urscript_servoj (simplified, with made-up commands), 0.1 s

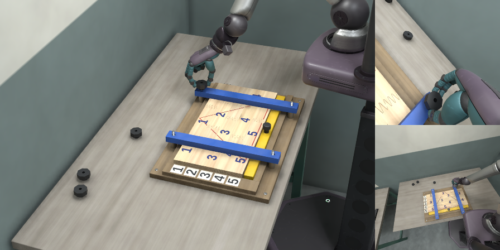R joints 14 50 40 119 41 -24 -66, 480 187 82, -1 1 -100, 89 46 0, 29, tips 13 22 124, 23 67 125, 6 65 124, -10 43 56, -22 42 51. Torso joints 785. Base. Camera -345 1691 1148, 41 -70 -59, -87 -49 -2
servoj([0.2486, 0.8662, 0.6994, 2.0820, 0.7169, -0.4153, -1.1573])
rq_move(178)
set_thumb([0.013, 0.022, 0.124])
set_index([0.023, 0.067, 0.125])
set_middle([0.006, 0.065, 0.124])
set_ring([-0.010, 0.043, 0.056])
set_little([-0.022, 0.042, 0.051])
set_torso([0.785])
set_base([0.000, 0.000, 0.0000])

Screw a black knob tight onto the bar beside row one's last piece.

servoj([0.1158, 0.8615, 0.6948, 2.0885, 0.9854, -0.6931, -0.9744])
rq_move(217)
set_thumb([0.019, 0.049, 0.117])
set_index([0.022, 0.055, 0.122])
set_middle([0.006, 0.059, 0.122])
set_ring([-0.010, 0.044, 0.055])
